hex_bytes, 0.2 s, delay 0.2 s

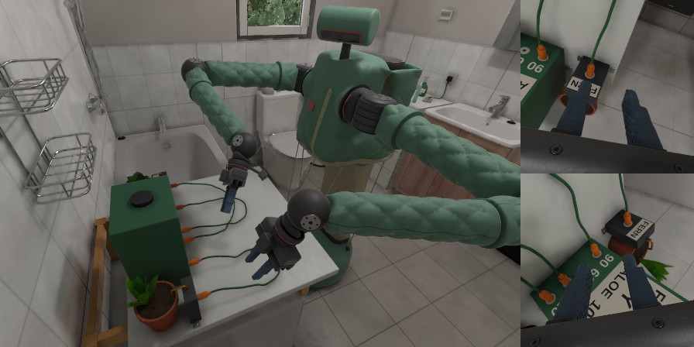R -87 536 563, -24 66 -71, 31 -64 -70, 34. L 3 534 363, -52 85 -6, 40 18 -90, 34. Base. Camera 1511, 2 58 81, 100 -3 0

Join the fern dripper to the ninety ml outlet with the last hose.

800800800800800800B0D800800800800800800AFD800800800
